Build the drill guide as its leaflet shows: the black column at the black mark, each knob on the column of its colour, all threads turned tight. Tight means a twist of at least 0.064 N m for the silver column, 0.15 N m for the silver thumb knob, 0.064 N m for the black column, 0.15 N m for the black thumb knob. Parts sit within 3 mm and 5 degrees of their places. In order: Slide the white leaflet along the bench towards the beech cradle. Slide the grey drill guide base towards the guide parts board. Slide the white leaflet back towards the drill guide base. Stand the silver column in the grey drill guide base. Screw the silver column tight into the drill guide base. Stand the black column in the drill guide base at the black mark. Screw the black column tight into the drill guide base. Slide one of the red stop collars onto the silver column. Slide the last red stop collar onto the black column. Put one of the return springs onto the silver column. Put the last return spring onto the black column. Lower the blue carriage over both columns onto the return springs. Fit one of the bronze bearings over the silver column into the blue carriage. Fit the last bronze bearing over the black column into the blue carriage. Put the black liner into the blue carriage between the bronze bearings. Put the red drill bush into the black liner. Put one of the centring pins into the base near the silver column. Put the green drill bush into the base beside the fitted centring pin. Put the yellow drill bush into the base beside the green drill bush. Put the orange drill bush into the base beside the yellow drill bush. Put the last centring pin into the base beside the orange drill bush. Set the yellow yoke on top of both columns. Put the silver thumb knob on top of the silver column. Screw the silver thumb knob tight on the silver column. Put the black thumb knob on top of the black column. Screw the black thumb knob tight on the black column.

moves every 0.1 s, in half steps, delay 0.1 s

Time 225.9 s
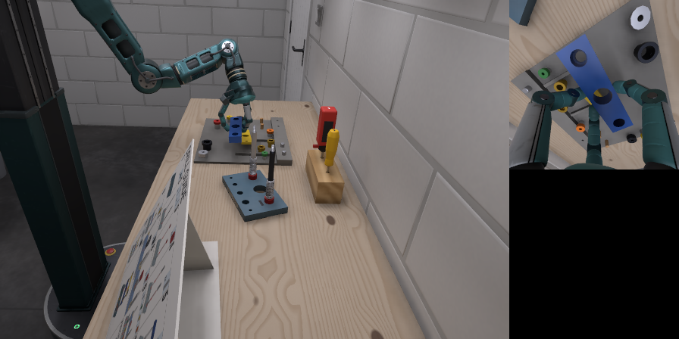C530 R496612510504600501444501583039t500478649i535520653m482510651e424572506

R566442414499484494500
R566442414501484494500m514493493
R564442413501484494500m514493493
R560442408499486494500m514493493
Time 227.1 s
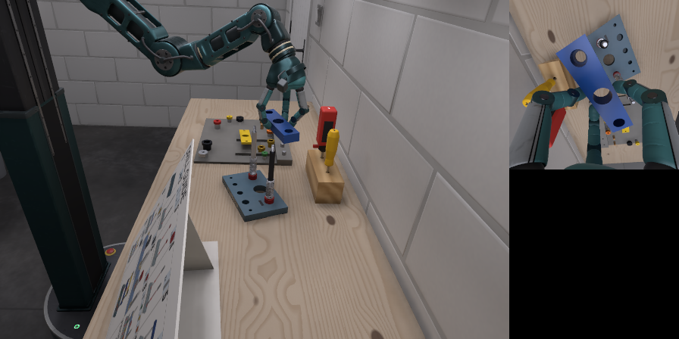C530 R522583451502600501422501563039t500478649i535520653m482510651e448550478

R497494488m515494493
R500498500498500500500m515494493
Rm515494493
Rm515494493
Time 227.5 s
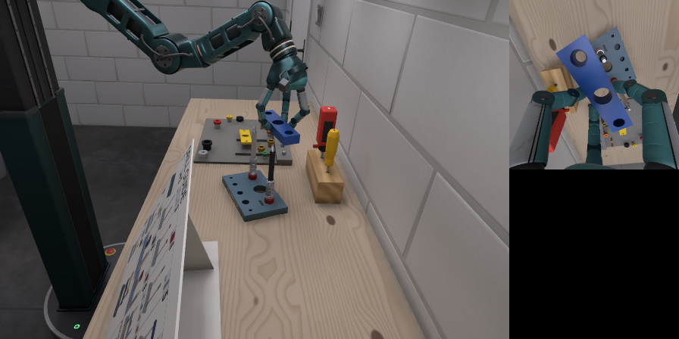C530 R521582447500600500421500562039t500478649i535520653m482510651e449549475

R498496500t500504499m515494493
Rm515494493
R498498500m515494493
Rm515494493
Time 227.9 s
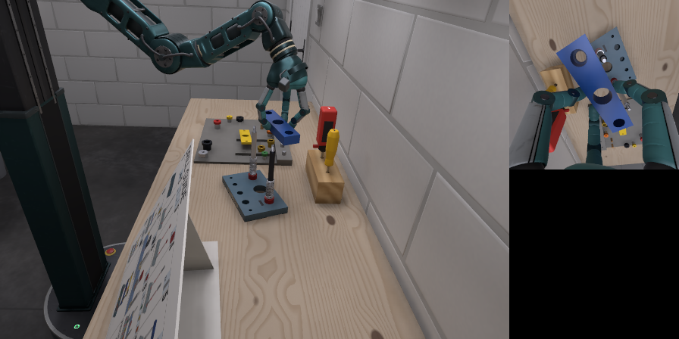C530 R521582447500600500421500562039t500478650i535520653m482510651e449549475

Rm515495493
Rm515495493
R495498503m515495493
R485498506498500500500m515495493
R476500510499498502500m515495493
R474500512499498502500m515495493
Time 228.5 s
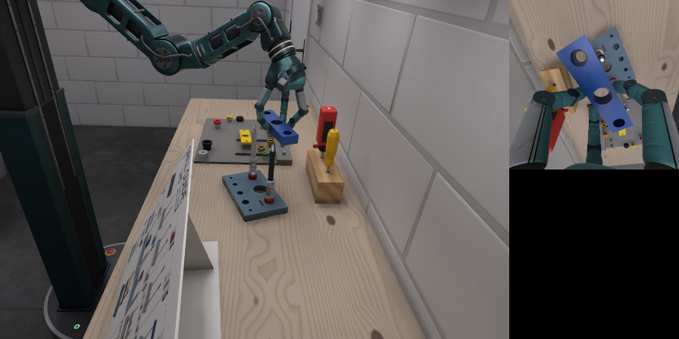C530 R519582447500600499421500562039t500478650i535520653m482510651e447551476

R473502515497500503500m515495493
R474504512497500503500m515495493
R480512509m515495493
R489520505m515495493
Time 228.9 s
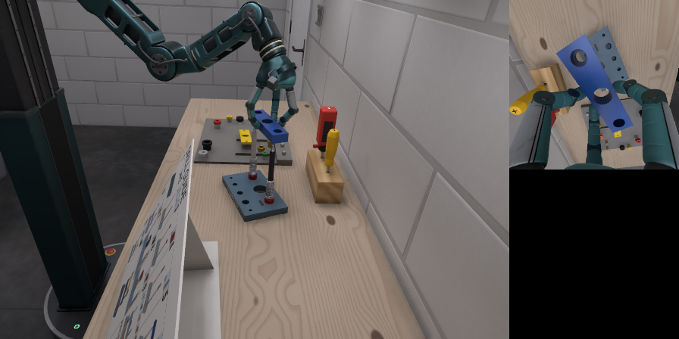C530 R514583450498600498421500561039t500478650i535520653m482510651e445555478

R496526501m515496493
R500528500m515496493
R500528500m515496493
R500528500m515496493
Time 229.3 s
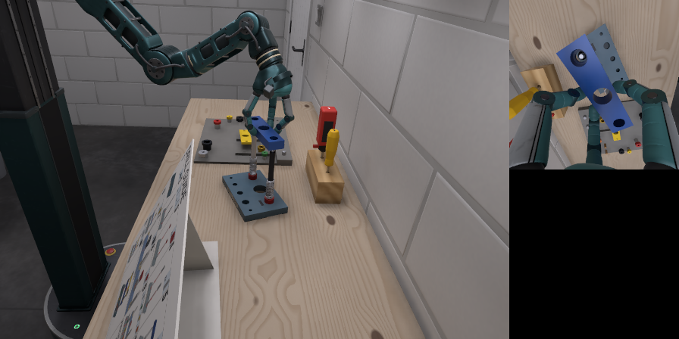C530 R513589450498600498421500561039t500478650i535520653m482510651e442558479

R498530500m515496493
R498534500i479488493m515496493
R498538500m515496493
R500544500m515496493
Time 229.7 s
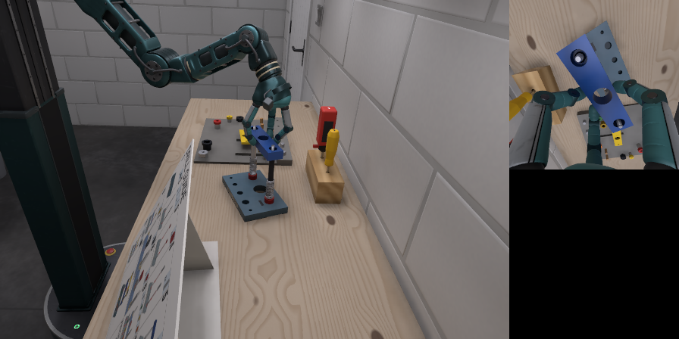C530 R513595450498600498421500561039t500478650i535520653m482510651e440559480

R500546500m515496493
R498548500m515496493
R498542500m515496494
R500528500m515496494
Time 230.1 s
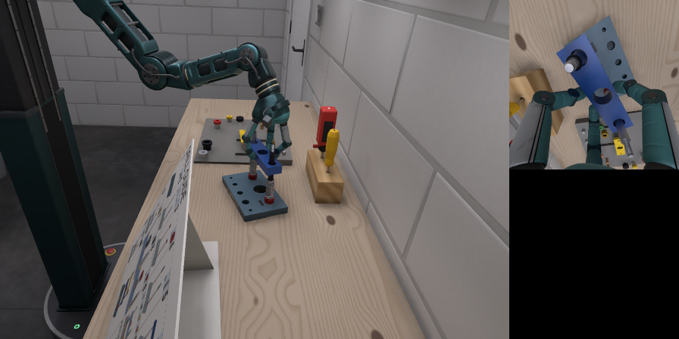C530 R513606450497600498421499561039t500478650i535520653m482510651e438561480

R500516500m515497494
Rm515496493
Rm516497493
Rm516497493
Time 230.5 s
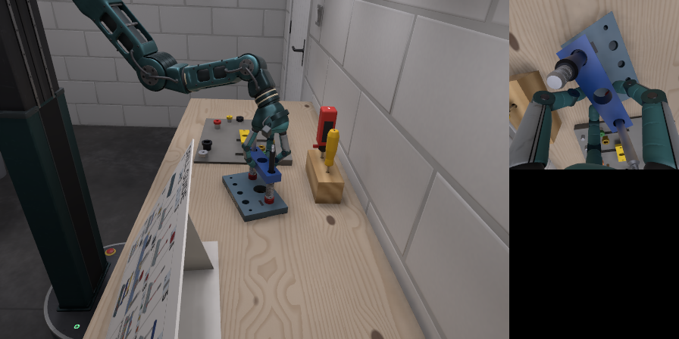C530 R513611450498600498421500561039t500478650i535520653m482510651e437562480

Rm515497493
R498498500t500502499i489494497m508498497
Rt500501500i499500500m500500501
Rt500499500i501500500m499500500
Rt500498500i501500500m499501500
Rt500497500i501500500m498501499
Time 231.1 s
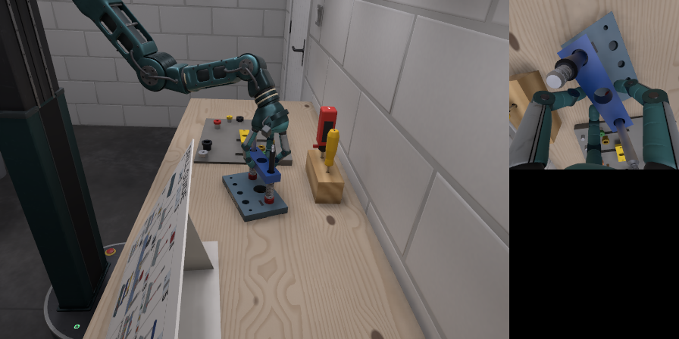C530 R513610450498600498421500561043t500477650i538522653m480511652e437562480

Rt500497500i501501500m498501500
Rt500488501i507504499m487507500
Rt500483502i509505500m479512500
Rt500485502i507504500m482510500
Ri502501500m492505500
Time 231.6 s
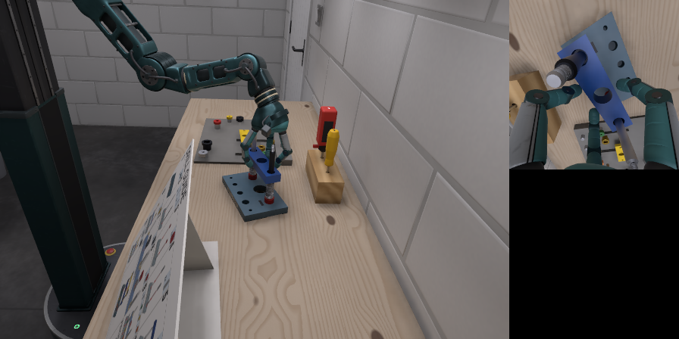C530 R513610450498600497421500561062t500466651i543525653m470517652e437562480

Ri498499499
Rt500498500i496498499
Ri496498500
Ri496498500
R500492500i496498500
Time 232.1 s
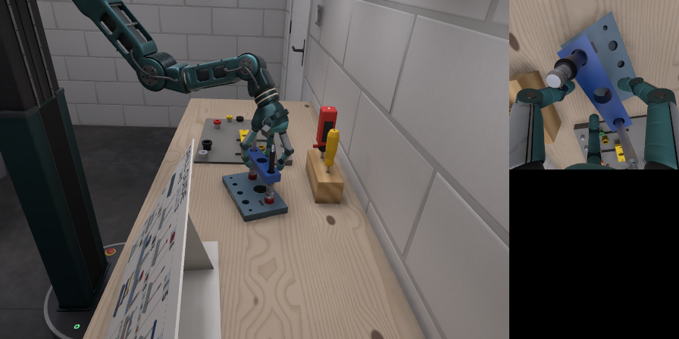C530 R513610450498600497421500561074t500457652i543525652m462522652e437562480

R500478500i496498500
R502466501
R505460505
R505468505
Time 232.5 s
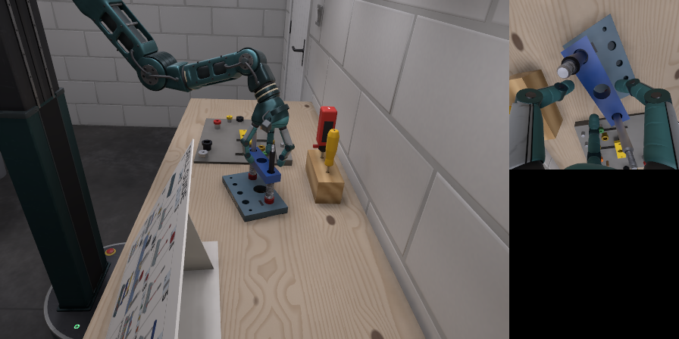C530 R513606450498600497421500561071t500457652i538522652m462522652e438561480

hold
R502496501
hold
R500500500
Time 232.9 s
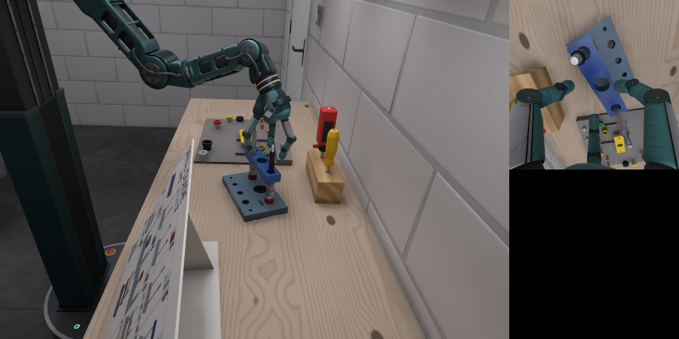C530 R514602451498600497421500561071t500457652i538522652m462522652e439560480

R511498510498500500500t500505500i495497500m504497500
R533494525t500511500i491495500m509495500
R552490547498500499500t500512500i490494500m510494500
R565490565495502497500t500510500i490494500m510494500
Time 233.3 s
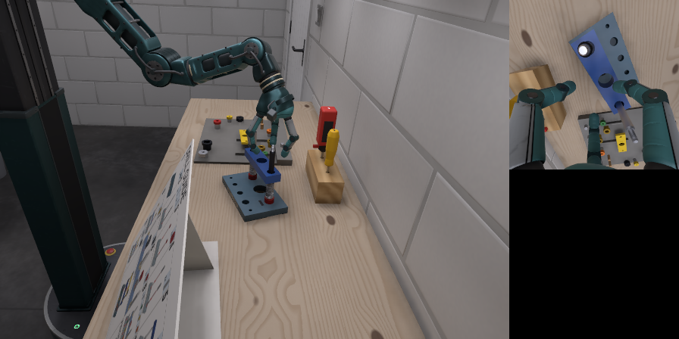C530 R518601454498600497421500561058t500464652i532519652m467519652e444556483

R555498584495504497500t500505500i496498500m504498500
R529510596500506498500t500503500i496498500m504498500
R500524605501510498500t500503499i497498499
R482532607501512498500t500507498i491495497m508495497
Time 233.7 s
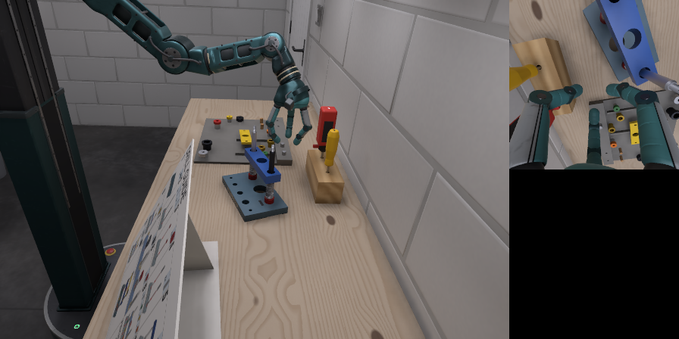C530 R527602470499600495423502563043t500471652i526515652m474515652e449552490

R475536611504514499500t500501500i499499500m501499500
R475536611504514499500t500498501
R475538611504514499500i504502502
R476538608504514499500
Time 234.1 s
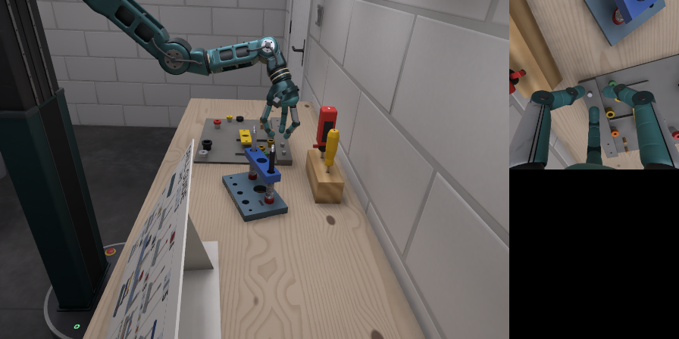C530 R522610497500600497430502572037t500473652i523513652m477513652e444557505

R476534600504512499500
R480530587504510499500
R484530561502508501500
R492530535
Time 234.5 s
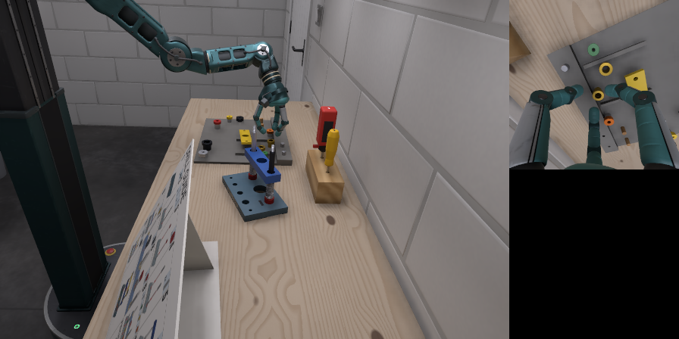C530 R517617518500600499437501578039t500472652i524514653m476514652e443556513

R497524515
R501510504502500500500
hold
R500500498
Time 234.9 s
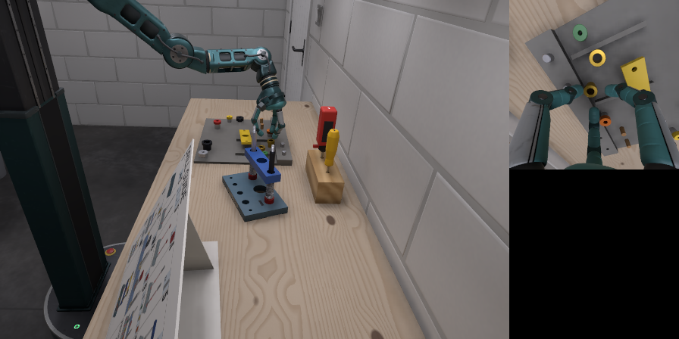C530 R517621521500600500438500578039t500472652i524514653m476514652e444555514

hold
hold
hold
R500516500
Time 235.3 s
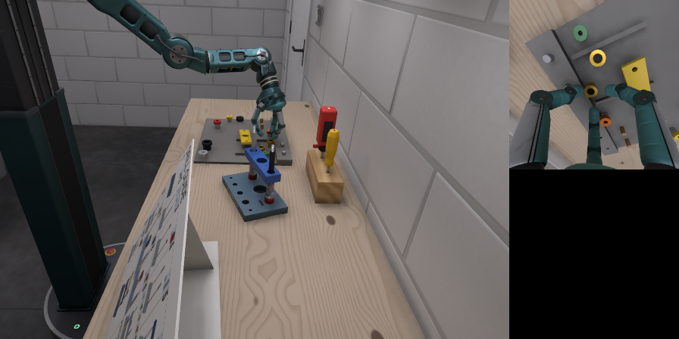C530 R517621521500600500438500578039t500472652i524514653m476514652e443555514

R500532498
R500536498
R500530500
R500516500
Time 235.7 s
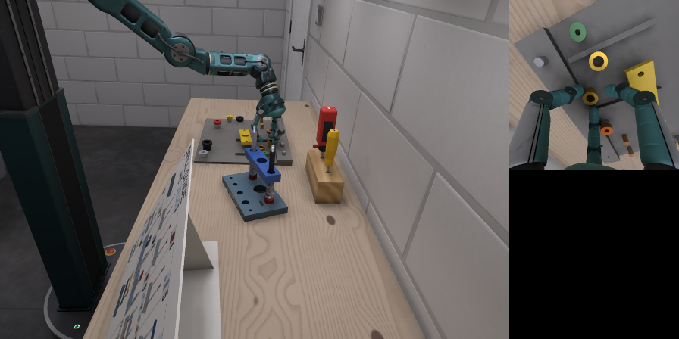C530 R517627520500600500438500578039t500472652i524514653m476514652e445554515

hold
hold
R504502501t500505500i495497500m503498501
R509502502
